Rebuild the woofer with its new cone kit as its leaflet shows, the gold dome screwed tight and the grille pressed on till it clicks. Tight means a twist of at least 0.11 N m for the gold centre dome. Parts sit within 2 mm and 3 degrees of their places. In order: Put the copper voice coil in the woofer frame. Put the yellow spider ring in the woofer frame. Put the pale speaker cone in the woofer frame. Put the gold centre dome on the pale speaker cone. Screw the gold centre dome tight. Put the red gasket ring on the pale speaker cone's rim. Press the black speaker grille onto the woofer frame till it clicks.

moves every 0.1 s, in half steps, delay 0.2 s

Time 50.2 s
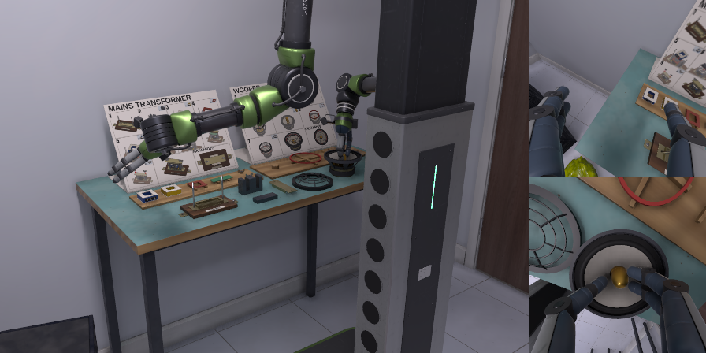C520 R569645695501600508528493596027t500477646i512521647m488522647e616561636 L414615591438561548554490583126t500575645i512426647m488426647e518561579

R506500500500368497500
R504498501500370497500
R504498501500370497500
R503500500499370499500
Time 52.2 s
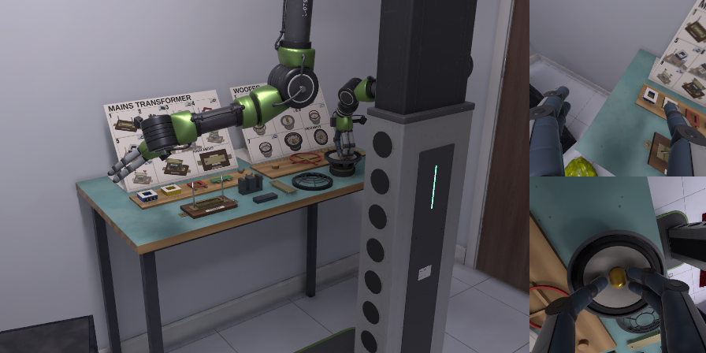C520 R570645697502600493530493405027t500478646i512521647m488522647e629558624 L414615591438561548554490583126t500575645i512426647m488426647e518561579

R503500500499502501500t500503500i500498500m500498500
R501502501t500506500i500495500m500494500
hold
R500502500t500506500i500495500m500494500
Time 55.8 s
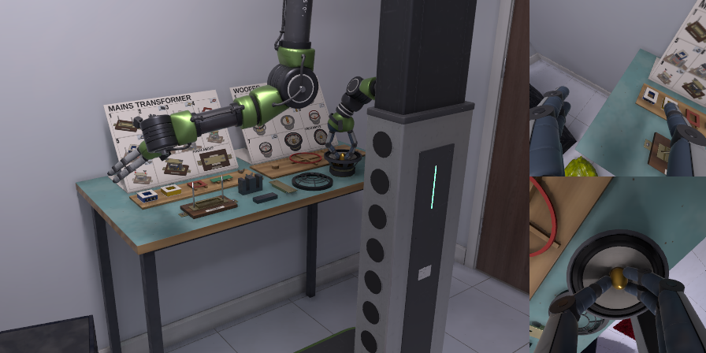C520 R569645697507600496596492472014t500484645i512516646m488515646e623559624 L414615591438561548554490583126t500575645i512426647m488426647e518561579

R503498500503558500500
hold
hold
R501500499500502500500t500514495m500489496
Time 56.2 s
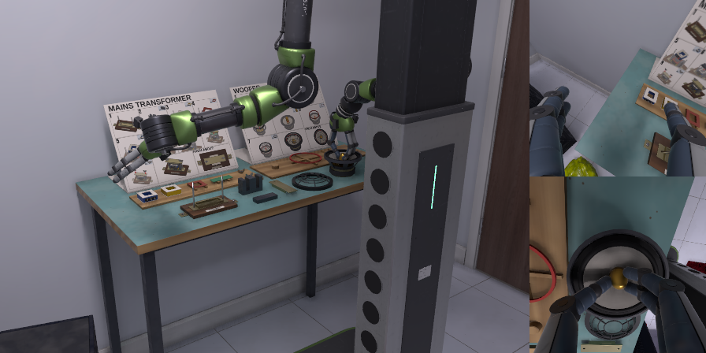C520 R569645697505600495572493431014t500484645i512516646m488515646e627558622 L414615591438561548554490583126t500575645i512426647m488426647e518561579

hold
hold
Rt500513495i500490497
R501498499t500506498i500495499m500495498
R501496499t500499500i500501500m500501500
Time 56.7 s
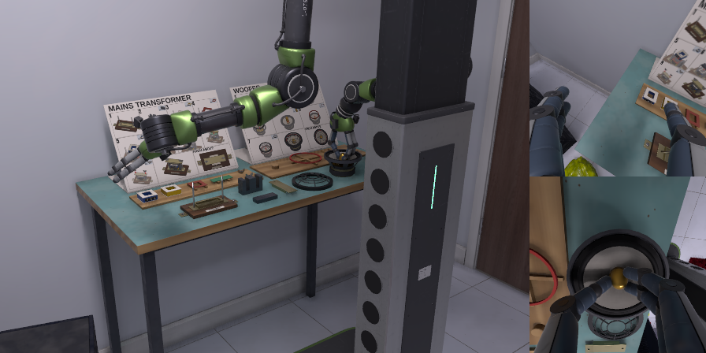C520 R569645697505600495570493429014t500484645i512516646m488515646e627558622 L414615591438561548554490583126t500575645i512426647m488426647e518561579

Rt500498500i500501500m500502500
R501494499500496500500t500497500i500503500m500503500
R501496499500472500500t500497500i500503500m500503500
R501498499500444500500
R501500499500416500500i500501500m500503500
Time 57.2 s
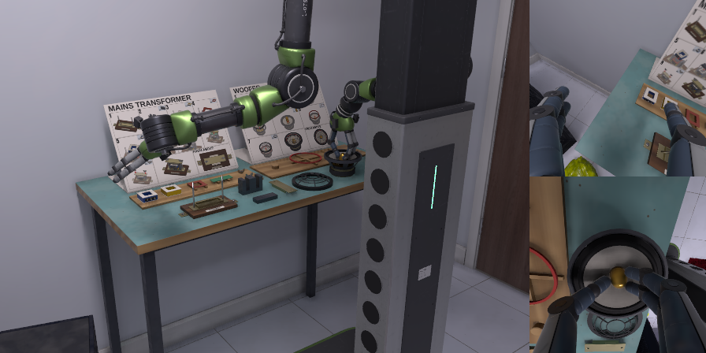C520 R569645697505600495572493431020t500481645i512519646m488518647e627558622 L414615591438561548554490583126t500575645i512426647m488426647e518561579

R501498499501398501500t500499500i500501500
R500498497500384503500t500498500
R499498499500376503500i500501500
R499498499499370501500
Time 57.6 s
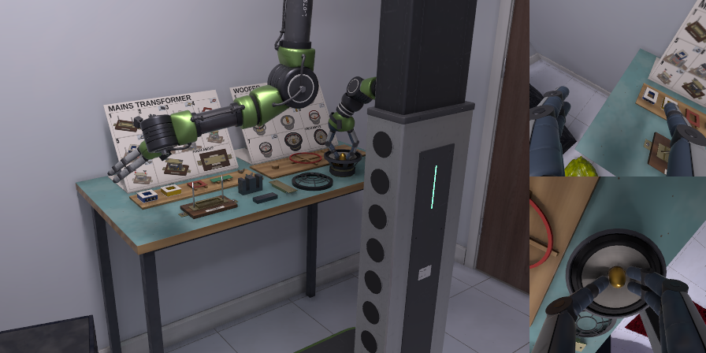C520 R569645696508600498597492476025t500479645i512520646m488521647e625559623 L414615591438561548554490583126t500575645i512426647m488426647e518561579

R501500499499368501500
R504500498499368501500
R506500497500368500500
R506498497500368500500
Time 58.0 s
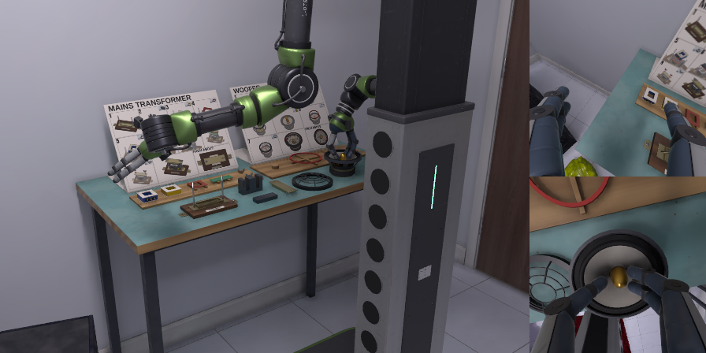C520 R569645696506600504584493553027t500477645i512521646m488521647e620560630 L414615591438561548554490583126t500575645i512426647m488426647e518561579

R504498498499368499500
R506498500499368499500
R506500500500368497500
R507500501500370497500
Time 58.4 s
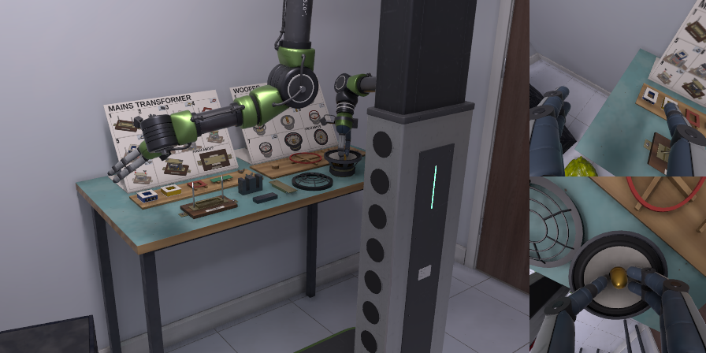C520 R569645696500600507518493598027t500477645i512521646m488521647e615561638 L414615591438561548554490583126t500575645i512426647m488426647e518561579

R504500501501370499500
R506500500500370500500
R506498500500368500500
R504498501500368500500
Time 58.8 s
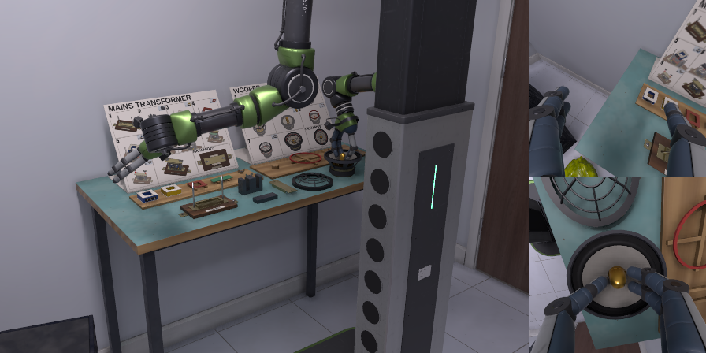C520 R570645696495600506441492580027t500477645i512521646m488521647e612561642 L414615591438561548554490583126t500575645i512426647m488426647e518561579

R503498500501368499500
R501500501501368499500
R501500501501368499500
R501500501500368500500
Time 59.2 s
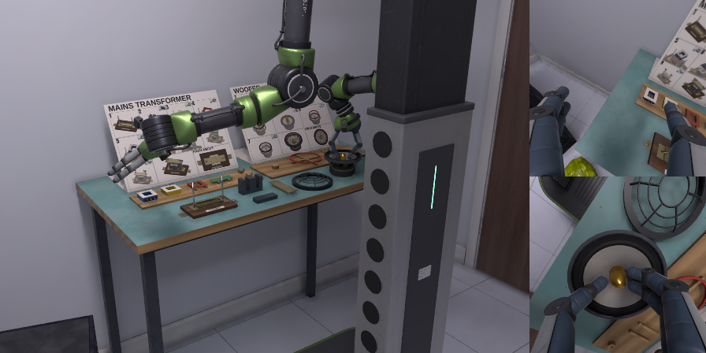C520 R570645696492600500401492511027t500477645i512521646m488521647e614561640 L414615591438561548554490583126t500575645i512426647m488426647e518561579

R501498501501370501500
R501498501501370501500
R500500500501370501500
R499500499501368501500
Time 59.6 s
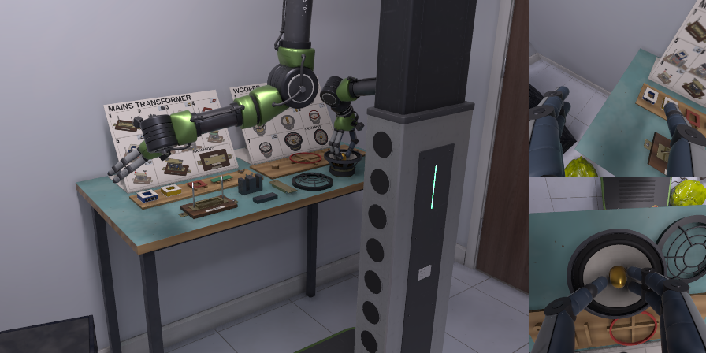C520 R570645697495600494425492435027t500477645i512521646m488521647e619561635 L414615591438561548554490583126t500575645i512426647m488426647e518561579

R499500499502368504500
R499498499502386504500
R500498500502410504500
R500498500502442504500
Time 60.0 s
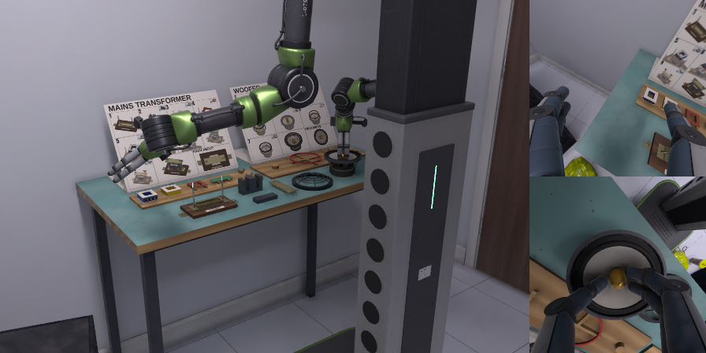C520 R570645697501600492497492400027t500477645i512521646m488521647e626559628 L414615591438561548554490583126t500575645i512426647m488426647e518561579

hold
hold
R501500499500498500500
R501500499500500500500
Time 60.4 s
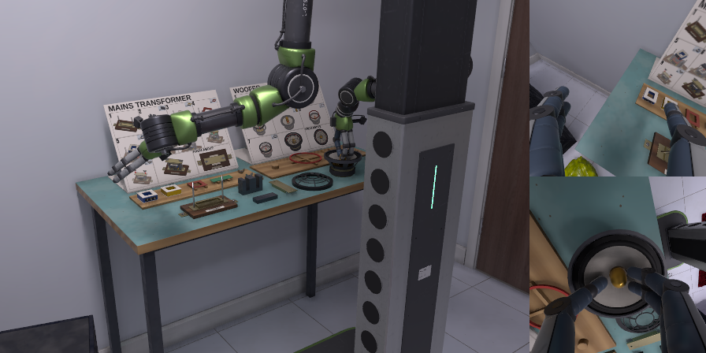C520 R569645697502600493530493405027t500477645i512521646m488521647e628559624 L414615591438561548554490583126t500575645i512426647m488426647e518561579

Rt500501500i500499500m500498500
Rt500505500i500496500m500495500
R503502500
Rt500505500i500496500m500495500
R501502499t500505500i500496500m500495500
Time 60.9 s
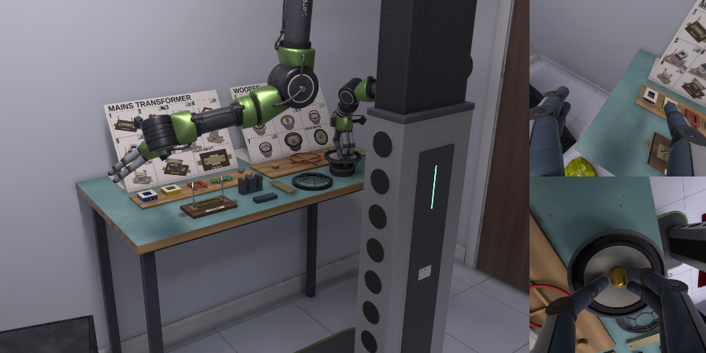C520 R569645697502600493530493405022t500480645i512519646m488518647e628559624 L414615591438561548554490583126t500575645i512426647m488426647e518561579

R501502499t500499500i500495500m500499500
Rt500501499i500499499m500498499
R503502500501520499500t500508497i500496498m500494498
R503502500501546499500t500514495i500492497m500490497
R503500500500580500500t500512496i500494498m500492497
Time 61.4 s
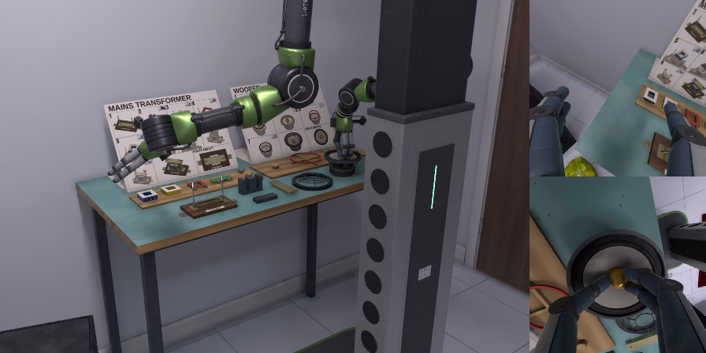C520 R570645697502600493530493405017t500482645i512516646m488516647e628559624 L414615591438561548554490583126t500575645i512426647m488426647e518561579

R504500498500608500500i500493498m500492497
R504500498500624500500t500512495i500492497m500491496
R506500497501630499500t500514494i500491497m500490496
R506500497501632499500t500515494
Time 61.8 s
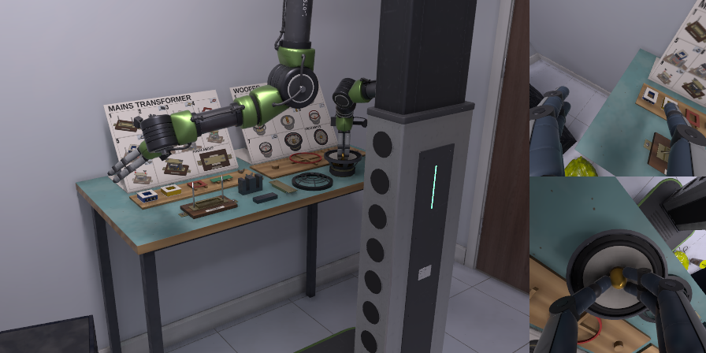C520 R570645697498600493479492403015t500483645i512515646m488515646e627559627 L414615591438561548554490583126t500575645i512426647m488426647e518561579

R504500496499632499500
R504500496499632499500
R503500494499632499500
R503500494499632499500
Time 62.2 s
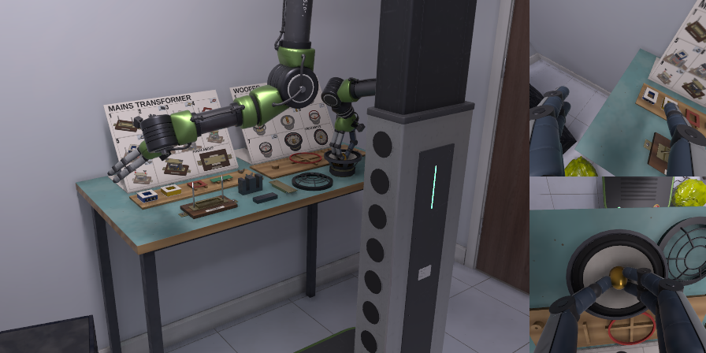C520 R570645697493600497414493449014t500484645i512515646m488515646e620560634 L414615591438561548554490583126t500575645i512426647m488426647e518561579

R501500496499632499500
R501500496499630499500
R500500494499630499500
R498500496499630501500
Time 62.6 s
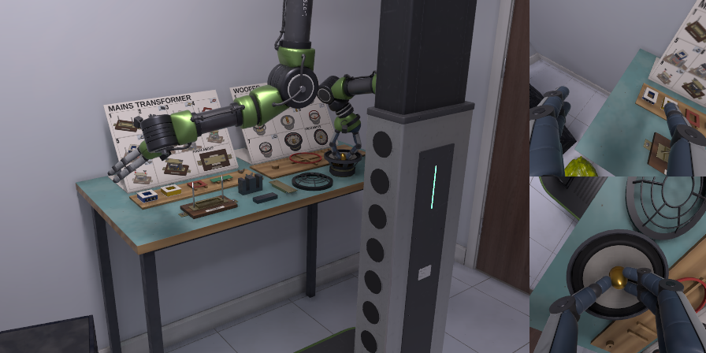C520 R570645696493600503405493529014t500484645i512515646m488515646e614561640 L414615591438561548554490583126t500575645i512426647m488426647e518561579

R498500496499632501500
R499500499500632500500
R499500499500632500500
R499500499500632500500
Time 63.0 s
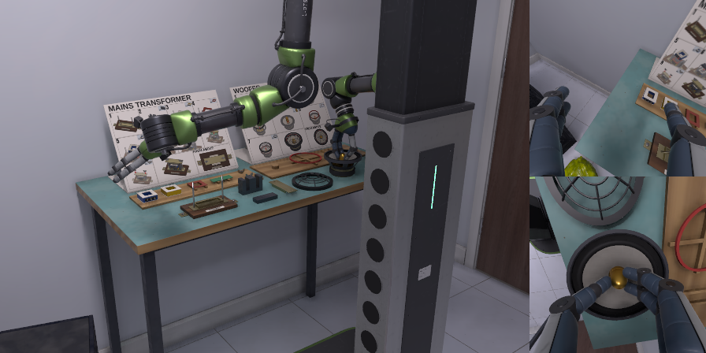C520 R570645696497600507456493590014t500484645i512515646m488515646e612561642 L414615591438561548554490583126t500575645i512426647m488426647e518561579

R497500500499632501500
R499500501499632501500
R499500501500630503500
R499500501501630501500
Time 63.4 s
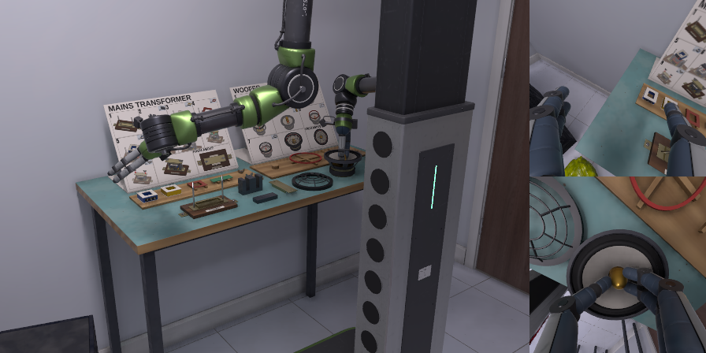C520 R570645696503600507536493593014t500484645i512515646m488515646e615561639 L414615591438561548554490583126t500575645i512426647m488426647e518561578

R499500501501632501500
R500500503500632500500
R502500504501632501500
R503500503501626501500
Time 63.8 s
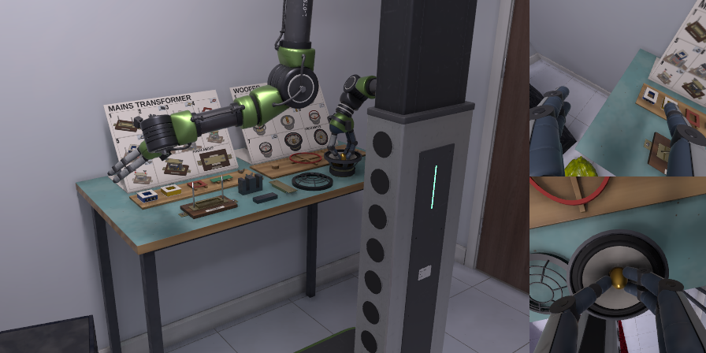C520 R569645696507600502593492537014t500484645i512515646m488515646e619560630 L414615591438561548554490583126t500575645i512426647m488426647e518561578

R503500503501618501500
R504500501501606501500
R504500501503590500500
R503500500503566500500
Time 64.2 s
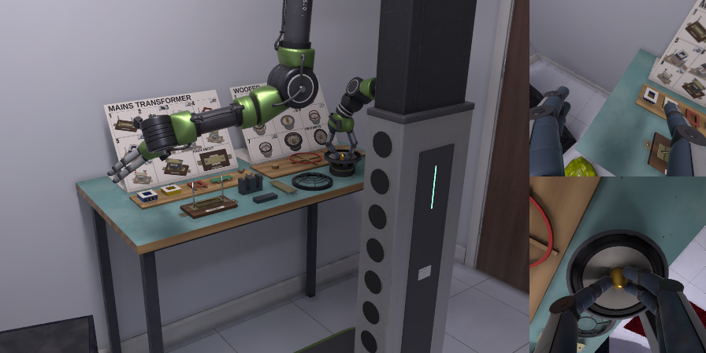C520 R569645696507600496592492461014t500484645i512515646m488515646e624559623 L414615591438561548554490583126t500575645i512426647m488426647e518561579

R503500500501538501500
hold
R503500500500504500500
hold
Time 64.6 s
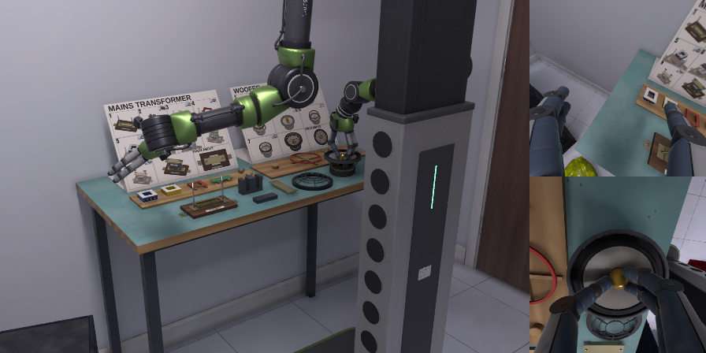C520 R569645697505600495571493430014t500484645i512515646m488515646e627558622 L414615591438561548554490583126t500575645i512426647m488426647e518561579

hold
R503498500t500508497i500494498m500493498
R503496500t500501500i500499500m500499500
Rt500499500i500501500m500501500
R501496499500496500500t500498500i500503500m500502500
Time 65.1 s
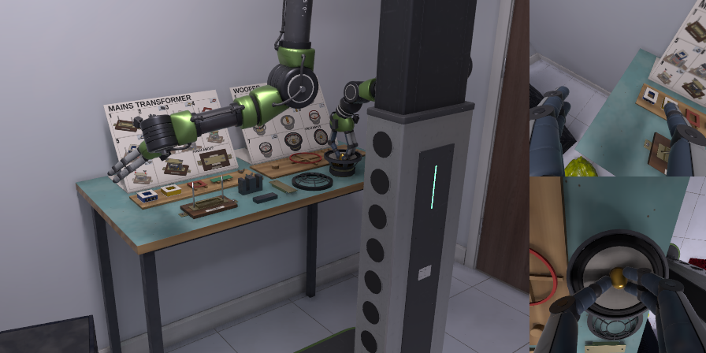C520 R569645697505600495571493430015t500484645i512516646m488515646e627558622 L414615591438561548554490583126t500575645i512426647m488426647e518561579

R501496499500472500500t500497500i500504500m500504500
R501496499500444500500
R501498499500416500500
R500500497500398500500m500502500
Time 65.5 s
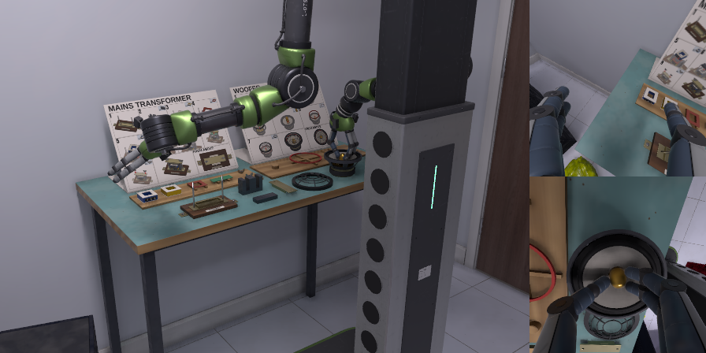C520 R569645696506600495577492437021t500480645i512519646m488518647e627558622 L414615591438561548554490583126t500575645i512426647m488426647e518561579

R500500497499384501500t500499500i500501500
R499500499500376503500t500499500
R500498500500370503500
R501498499499368501500t500499500i500501500m500501500
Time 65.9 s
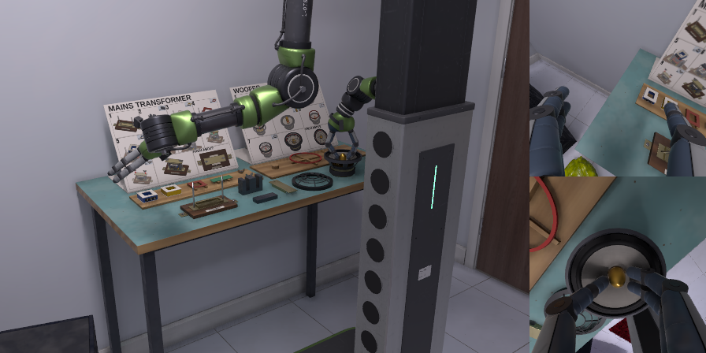C520 R569645696508600500600492495025t500479645i512520646m488520647e623559624 L414615591438561548554490583126t500575645i512426647m488426647e518561579

R503498497497368500500
R504500498499368499500
R506500497499368499500
R504500498499368499500
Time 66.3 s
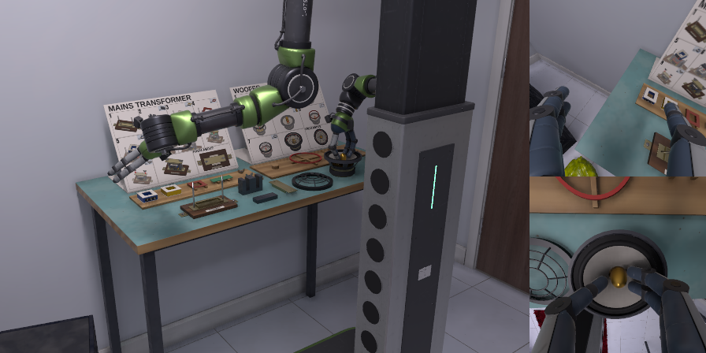C520 R569645696505600506572493569026t500478645i512521646m488521647e618560632 L414615591438561548554490583126t500575645i512426647m488426647e518561579

R506498500499370499500
R506498500499370499500
R506498500500368497500
R506498500500368497500
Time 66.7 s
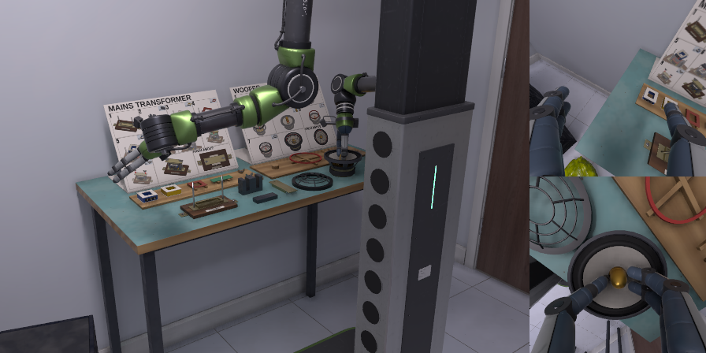C520 R570645696499600507498493600027t500478645i512521646m488521647e614561639 L414615591438561548554490583126t500575645i512426647m488426647e518561579

R504500501501368499500
R504500501500370500500
R503500500500370500500
R503498500499368499500
